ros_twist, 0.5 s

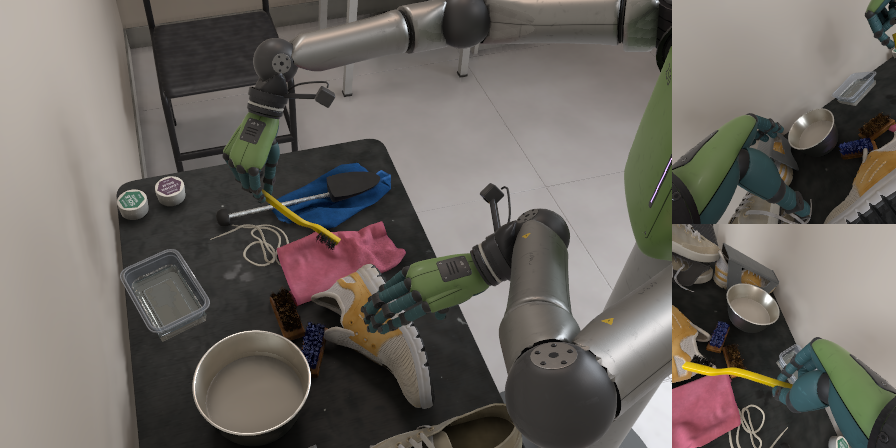R 695 -38 211, -6 3 -100, 37 93 0, 0, tips 16 37 125, 16 58 126, 7 45 63, -10 43 56, -22 42 51. L 439 199 240, 33 9 -94, -88 -32 -34, 96, tips 15 12 123, 21 -106 124, 4 -106 125, -13 -107 122, -28 -103 103. Camera 462 805 1101, 9 -66 -75, -99 -13 0

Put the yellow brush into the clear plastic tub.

right_twist: {linear: {x: 0.008, y: 0.015, z: -0.001}, angular: {x: 0.00, y: 0.00, z: 0.00}}
right_gripper: {position: 0.000}
right_thumb: {thumb_x: 0.000, thumb_y: -0.004, thumb_z: 0.002}
right_index: {index_x: -0.001, index_y: 0.006, index_z: 0.002}
right_middle: {middle_x: 0.000, middle_y: -0.002, middle_z: 0.005}
right_ring: {ring_x: 0.000, ring_y: -0.003, ring_z: 0.005}
right_little: {little_x: 0.002, little_y: -0.002, little_z: 0.004}
left_twist: {linear: {x: 0.000, y: 0.000, z: 0.000}, angular: {x: 0.00, y: 0.00, z: 0.00}}
left_gripper: {position: 0.096}
left_thumb: {thumb_x: 0.000, thumb_y: 0.000, thumb_z: 0.000}
left_index: {index_x: 0.000, index_y: 0.000, index_z: 0.000}
left_middle: {middle_x: 0.000, middle_y: 0.000, middle_z: 0.000}
left_ring: {ring_x: 0.000, ring_y: 0.000, ring_z: 0.000}
left_little: {little_x: 0.000, little_y: 0.000, little_z: 0.000}
